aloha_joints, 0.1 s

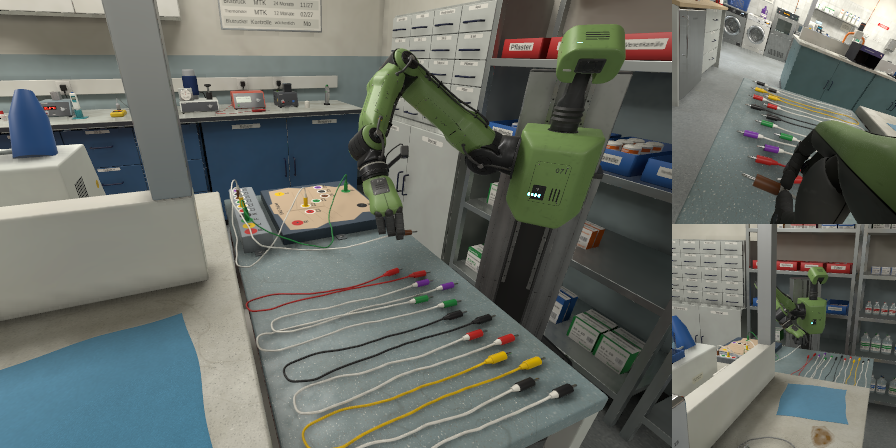R joints -22 135 106 30 124, 499 -260 52, -7 23 -97, 83 55 7, 0, tips 18 37 106, 20 53 107, 6 44 64, -10 42 56. Torso joints 467. Base. Camera 1123 -34 411, -76 -47 -45, -52 85 1
[-0.389, 2.355, 1.855, 0.528, 2.172, 0.00, 0.018, 0.037, 0.106, 0.020, 0.053, 0.107, 0.006, 0.044, 0.064, -0.010, 0.042, 0.056, 0.467, 0.000, 0.000, 0.000]

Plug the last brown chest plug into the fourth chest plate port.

[-0.350, 2.330, 1.761, 0.687, 2.015, 0.00, 0.018, 0.042, 0.103, 0.020, 0.048, 0.105, 0.006, 0.044, 0.064, -0.010, 0.042, 0.056, 0.467, 0.000, 0.000, 0.000]
